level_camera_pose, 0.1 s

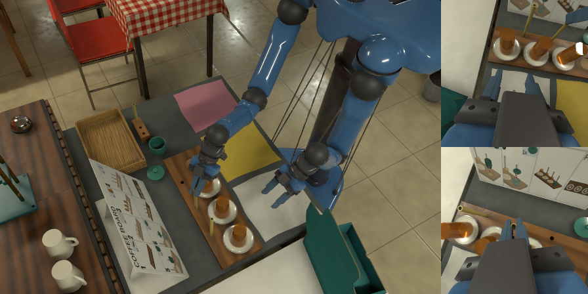R -53 1192 684, -32 81 -49, -83 1 55, 11. L 206 1178 654, -59 74 -32, -47 0 88, 51. Base. Camera 2130, 2 81 59, 100 -3 0
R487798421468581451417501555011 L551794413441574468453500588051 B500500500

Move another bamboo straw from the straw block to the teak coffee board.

R487799421468581451417501555008 L551794413441574469453500588051
